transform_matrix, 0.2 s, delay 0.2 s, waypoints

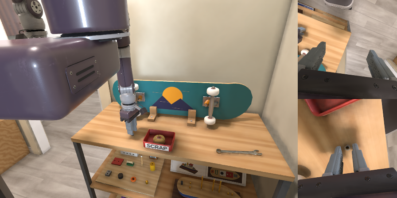R 413 -129 30, -1 -1 -100, -94 34 1, 24. L 328 150 351, 0 0 -100, 0 100 0, 94. Base. Camera -231 -328 495, 90 15 -41, 13 -99 -6
right matrix: -0.336 -0.942 -0.014 0.413 -0.942 0.336 -0.006 -0.129 0.010 0.012 -1.000 0.030; gripper: 0.024
left matrix: -1.000 0.000 -0.002 0.328 0.000 1.000 0.001 0.150 0.002 0.001 -1.000 0.351; gripper: 0.094
base: 0.000 0.000 0.000

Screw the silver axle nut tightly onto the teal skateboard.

right matrix: -0.340 -0.941 -0.009 0.412 -0.941 0.340 -0.005 -0.130 0.008 0.007 -1.000 0.014
left matrix: -1.000 0.000 -0.001 0.328 0.000 1.000 0.001 0.150 0.001 0.001 -1.000 0.351
